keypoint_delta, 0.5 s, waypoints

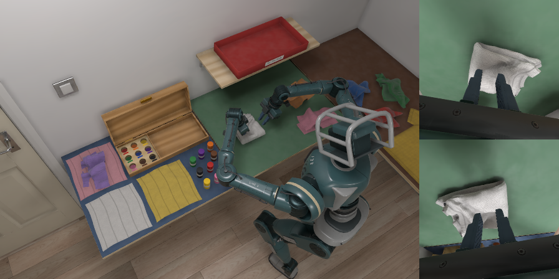R 305 1475 1067, -33 94 -13, 51 6 -86, 24. L 196 1479 1006, 27 94 21, -51 -5 86, 24. Base. Camera 1570, 2 84 54, 100 -2 0

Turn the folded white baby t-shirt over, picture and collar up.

R508517487507503489507498489 L508518487508503488507498488 B500500500
